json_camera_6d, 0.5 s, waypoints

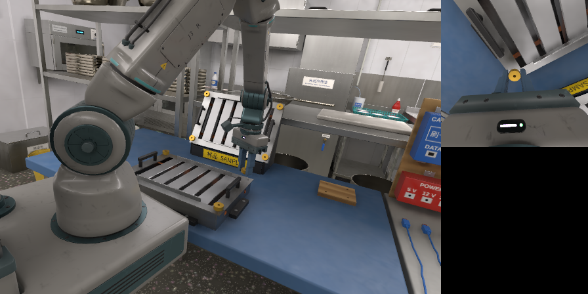R 77 69 778, -9 94 34, -59 -33 74, 25. Base. Camera 1221, 11 -94 -32
{"arm": {"position": [0.077, 0.069, 0.778], "rotation": [-0.804, 0.127, -0.581, -0.587, -0.325, 0.741], "gripper": 0.025}, "base": [0.000, 0.000, 0.000]}

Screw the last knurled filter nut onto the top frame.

{"arm": {"position": [0.088, 0.082, 0.792], "rotation": [-0.803, 0.118, -0.584, -0.587, -0.318, 0.744], "gripper": 0.001}, "base": [0.000, 0.000, 0.000]}
